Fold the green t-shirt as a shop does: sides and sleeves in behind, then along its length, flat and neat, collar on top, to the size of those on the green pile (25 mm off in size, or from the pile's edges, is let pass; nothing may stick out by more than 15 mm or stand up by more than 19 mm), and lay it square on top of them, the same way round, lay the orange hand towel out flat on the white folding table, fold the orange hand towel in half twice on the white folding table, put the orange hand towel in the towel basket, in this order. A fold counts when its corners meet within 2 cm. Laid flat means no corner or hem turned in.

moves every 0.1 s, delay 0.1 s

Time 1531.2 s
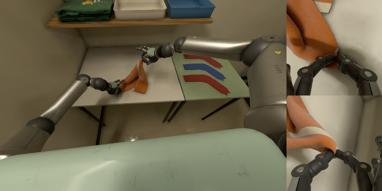C559 R500623403441564548467426558000t500490645i523578645m500507647r477578645e597551321 L452669364532587537490542410000t500511646i523410639m500493647r477412640e391607272 E494559

L500496499r500506503
L499490499502500500500i500504502
L498484500504500500500i500504502
L498481500504500500500i500504502r500504502
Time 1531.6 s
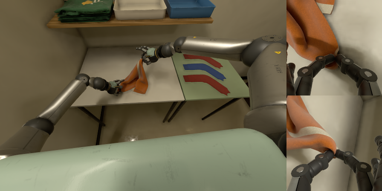C559 R500623403441564548467426558000t500490645i523578645m500507647r477578645e597551321 L452665364532586540491545411000t500511646i523415642m500493647r477419644e389606271 E494559

L498479500505500500500i500504502
L498478500505500500500i500504502r500503501
L497478500505500500500
L497478500505500500500i500503501
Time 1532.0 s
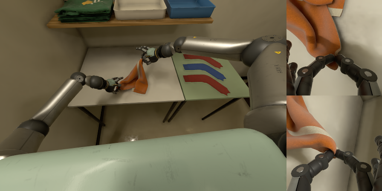C559 R500623403441564548467426558000t500490645i523578645m500507647r477578645e597551321 L450656364532583546491551414000t500511646i523419644m500493647r477422645e386604269 E494559

L498480500504500499500
L498482500504500499500
L499486500i500501500
L500492499502501500500
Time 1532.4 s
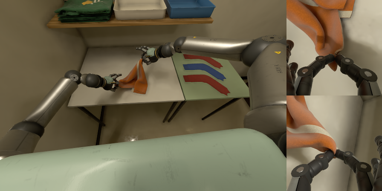C559 R500623403441564548467426558000t500490645i523578645m500507647r477578645e597551321 L450650365533580550491555417000t500510645i523422645m500493647r477422645e384603268 E494559

hold
L500499499500500500500
hold
Lm500548460
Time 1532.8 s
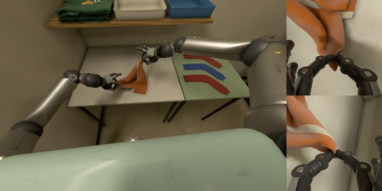C559 R500623403441564548467426558000t500490645i523578645m500507647r477578645e597551321 L450648365533580550491556418000t500510645i523422645m500493647r477422645e384603268 E494559

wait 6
Rt500526484i500503498m500461470r500503498
Rt500503495i500513493m500488490r500513493
Rt500481500i500519488m500518499r500519489
Rt500475500i500517489m500526499r500519488
Rt500472501i500512491m500530500r500514490
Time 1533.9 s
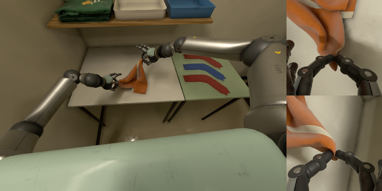C559 R500623403441564548467426558010t500484644i523591637m500512645r477592637e597551321 L450648365533580550491556418000t500510645i523422645m500493648r477422645e384603268 E494559

Rt500484501i500507495m500518501
Rt500494500m500506500
Ri500503498
Ri500502498
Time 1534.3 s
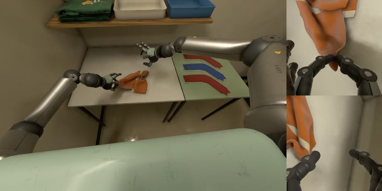C559 R500623403441564548467426558052t500464645i523601630m500534646r477602629e597551321 L450648365533580550491556418000t500510645i523422645m500493648r477422645e384603268 E494559

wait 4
R501499499
hold
hold
R502501498499499500500 L504490501503499501500
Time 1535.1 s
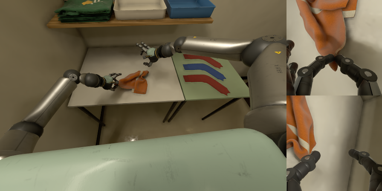C559 R500623403441564548467426558051t500465645i523603629m500534646r477602629e597551321 L450648365533580550491556418000t500510645i523422645m500493648r477422645e384603268 E494559

R504502497498499500500 L507481502506498503500
R508501497498499501500 L507477502507498502500
R511499498498499501500 L505478502506499501500
R514498498498499501500 L504477502506500500500
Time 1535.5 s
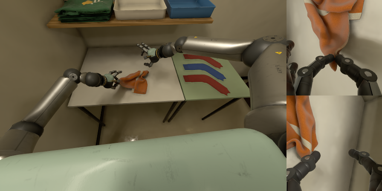C559 R502624403439565546467427560051t500465645i523603629m500534646r477602629e599551320 L452641366530576557491562422000t500510645i523422645m500493648r477422645e383602268 E494559

R515496498498499501500 L504475503506501500500
R517496497498499501500 L505474504506501500500
R517496495498499501500 L507473505506500500500
R518496494497499501500 L508472506506500500500m500548459
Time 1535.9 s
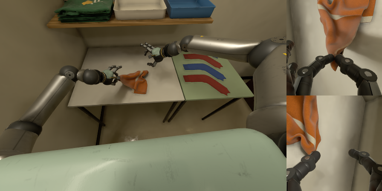C559 R509623402438566543467429562051t500465645i523603629m500534646r477602629e604551317 L454631368530571563491568428000t500510645i523422645m500493648r477422645e383601270 E494559

R518495494497499501500 L508471507506501500500
R518495493497499501500 L509470507507501500500
R518495493497499501500e509494494 L510469508507500500500
R518495492497499501500 L511468508507500500500
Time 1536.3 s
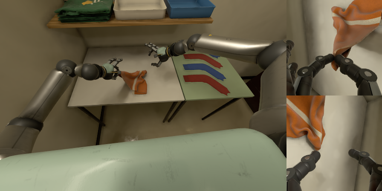C559 R515622400436566539467431564051t500465645i523603629m500534646r477602629e608550315 L457620371531566569490574434000t500509645i523422645m500493648r477422645e384599273 E494559

R516495492497499502500 L511468508507501500500
R516497492497499502500 L511467508508501500500
R516499492497499502500 L510466508508500500500
R517501491496500503500 L508465506507500499500e504490513
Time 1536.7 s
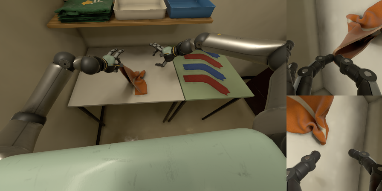C559 R524620396434566535468433567051t500465645i523603629m500534646r477602629e614548310 L462604376531557576489582443000t500509645i523422645m500493648r477422645e387597280 E494559

R519503491495500503500 L507465505506500499500
R519505491494499503500 L507464505506500499500
R517506490494499503500 L509465505506500499500
R515506489495500503500 L509465505506500500500
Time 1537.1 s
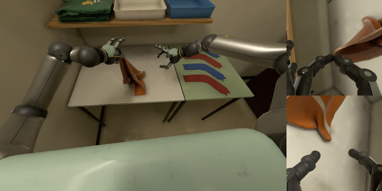C559 R531622393431566530470436571051t500465645i523603629m500534646r477602629e617549307 L465591378532550580491586450000t500509645i523422645m500493648r477422645e388593284 E494559

R514505489495500503500 L509465504506500500500
R510505489495500504500 L509466503506500499500
R508505489495500504500 L508468503506500499500
R505505490495499503500 L505468503506500499500
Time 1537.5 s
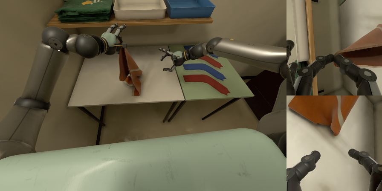C559 R537624389428564525474441576051t500465645i523603629m500534646r477602629e620551304 L469576381532543584491590458000t500508644i523422645m500493648r477422645e392588291 E494559

R502505491495499503500 L504469503505500499500
R500506491496500503500 L502470502505500499500
R500506492496500503500 L501470502505500499500
R500506492496500503500 L501470501504500499500
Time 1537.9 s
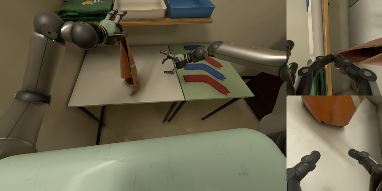C559 R538627385425563520476445580051t500465645i523603629m500534646r477602629e621553302 L471563383533536587492593465000t500508644i523422645m500493648r477422645e394583295 E494559

R499506493497501503500 L502470501504500499500
R498506493497501503500 L502472501504500499500
R497505494497500503500 L503474500503500500500
R497505494497500503500 L503474500503500499500
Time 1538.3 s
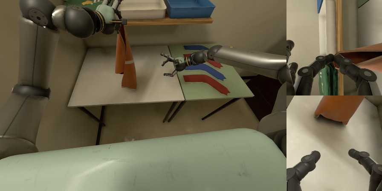C559 R538630382422560517479449583051t500465645i523603629m500534646r477602629e621556302 L472549384533530590494595471000t500508644i523422645m500493648r477422645e397576300 E494559

R496505494497500503500 L503474500504500499500
R496505494497501503500e497503505 L503475500504500499500
R496505495497500502500 L503477500503500499500
R497503496498500501500 L502485499
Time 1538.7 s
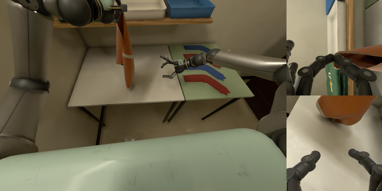C559 R536633380419557515482452586051t500465645i523603629m500534646r477602629e621557302 L474539385533525591495597475000t500508644i523422645m500493648r477422645e399571304 E494559

L500494498501500500500
hold
R499498499
hold
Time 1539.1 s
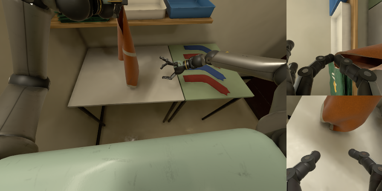C559 R536634379419557514482453586051t500465645i523603629m500534646r477602629e621558302 L475537385533524591495597476000t500508644i523422645m500493648r477422645e399570304 E494559

hold
hold
R499498499
hold
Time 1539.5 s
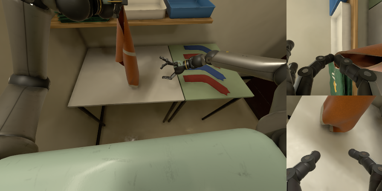C559 R536634379419557514482453586051t500465645i523603629m500534646r477602629e621557302 L475537385533524591495597476000t500508644i523422645m500493648r477422645e399570304 E494559

R498499499
hold
hold
R500499499
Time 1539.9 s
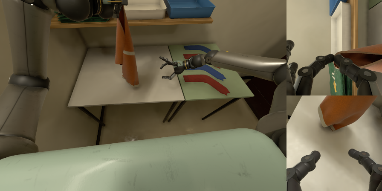C559 R536634379419557514482453586051t500465645i523603629m500534646r477602629e621557302 L475537385533524591495597476000t500508644i523422645m500493648r477422645e399570304 E494559

hold
hold
hold
hold
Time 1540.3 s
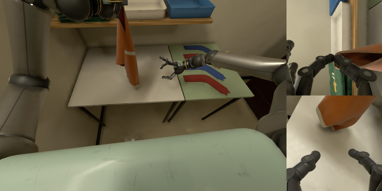C559 R536634379419557514482453586051t500465645i523603629m500534646r477602629e621558302 L475537385533524591495597476000t500508644i523422645m500493648r477422645e399570304 E494559

hold
hold
hold
hold
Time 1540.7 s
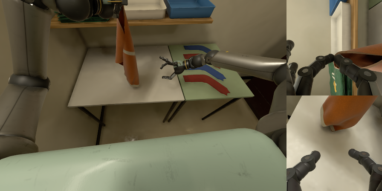C559 R536634379419557514482453586051t500465645i523603629m500534646r477602629e621558302 L475537385533524591495597476000t500508644i523422645m500493648r477422645e399570304 E494559

hold
hold
hold
hold
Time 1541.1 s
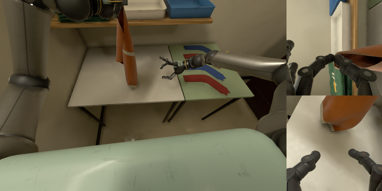C559 R536634379419557514482453586051t500465645i523603629m500534646r477602629e621558302 L475537385533524591495597476000t500508644i523422645m500493648r477422645e399570304 E494559

hold
hold
hold
hold
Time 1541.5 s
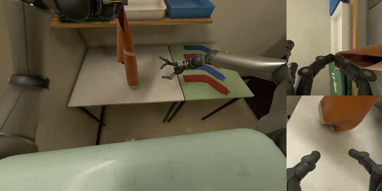C559 R536634379419557514482453586051t500465645i523603629m500534646r477602629e621558302 L475537385533524591495597476000t500508644i523422645m500493648r477422645e399570304 E494559

hold
hold
hold
hold
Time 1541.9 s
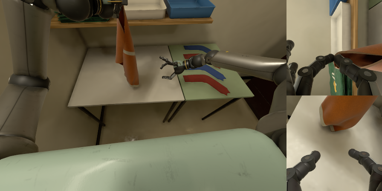C559 R536634379419557514482453586051t500465645i523603629m500534646r477602629e621558302 L475537385533524591495597476000t500508644i523422645m500493648r477422645e399570304 E494559

hold
hold
hold
hold
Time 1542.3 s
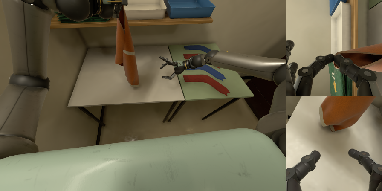C559 R536634379419557514482453586051t500465645i523603629m500534646r477602629e621558302 L475537385533524591495597476000t500508644i523422645m500493648r477422645e399570304 E494559

hold
hold
hold
hold
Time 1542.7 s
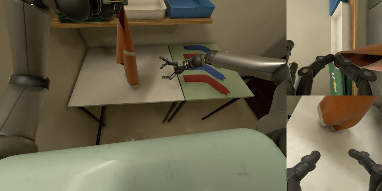C559 R536634379419557514482453586051t500465645i523603629m500534646r477602629e621558302 L475537385533524591495597476000t500508644i523422645m500493648r477422645e399570304 E494559

hold
hold
hold
hold
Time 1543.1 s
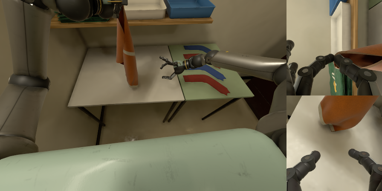C559 R536634379419557514482453586051t500465645i523603629m500534646r477602629e621558302 L475537385533524591495597476000t500508644i523422645m500493648r477422645e399570304 E494559

hold
hold
hold
hold
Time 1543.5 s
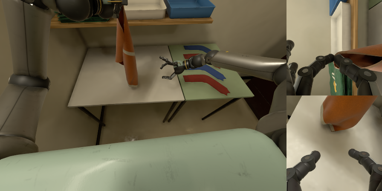C559 R536634379419557514482453586051t500465645i523603629m500534646r477602629e621558302 L475537385533524591495597476000t500508644i523422645m500493648r477422645e399570304 E494559

hold
hold
hold
hold
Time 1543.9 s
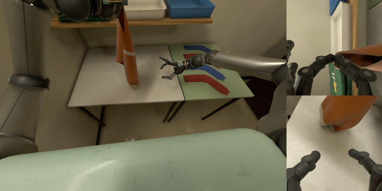C559 R536634379419557514482453586051t500465645i523603629m500534646r477602629e621558302 L475537385533524591495597476000t500508644i523422645m500493648r477422645e399570304 E494559

hold
hold
hold
hold
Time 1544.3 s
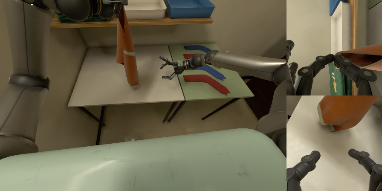C559 R536634379419557514482453586051t500465645i523603629m500534646r477602629e621558302 L475537385533524591495597476000t500508644i523422645m500493648r477422645e399570304 E494559

hold
hold
hold
hold
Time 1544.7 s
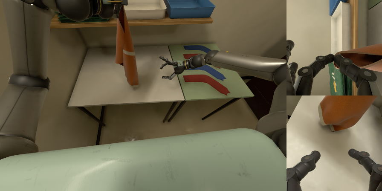C559 R536634379419557514482453586051t500465645i523603629m500534646r477602629e621558302 L475537385533524591495597476000t500508644i523422645m500493648r477422645e399570304 E494559

hold
hold
hold
hold
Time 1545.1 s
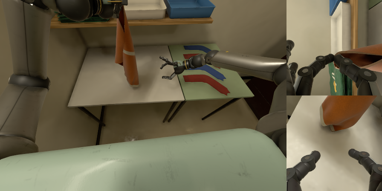C559 R536634379419557514482453586051t500465645i523603629m500534646r477602629e621558302 L475537385533524591495597476000t500508644i523422645m500493648r477422645e399570304 E494559

hold
hold
hold
hold
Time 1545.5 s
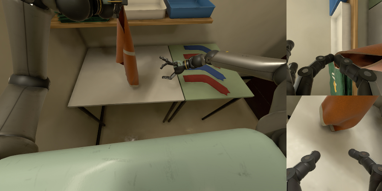C559 R536634379419557514482453586051t500465645i523603629m500534646r477602629e621558302 L475537385533524591495597476000t500508644i523422645m500493648r477422645e399570304 E494559

hold
hold
hold
hold
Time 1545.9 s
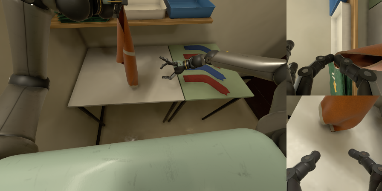C559 R536634379419557514482453586051t500465645i523603629m500534646r477602629e621558302 L475537385533524591495597476000t500508644i523422645m500493648r477422645e399570304 E494559

hold
hold
hold
hold
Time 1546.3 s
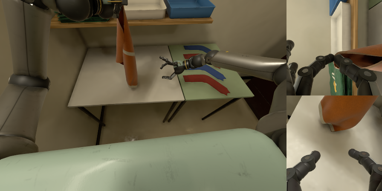C559 R536634379419557514482453586051t500465645i523603629m500534646r477602629e621558302 L475537385533524591495597476000t500508644i523422645m500493648r477422645e399570304 E494559

hold
hold
hold
hold
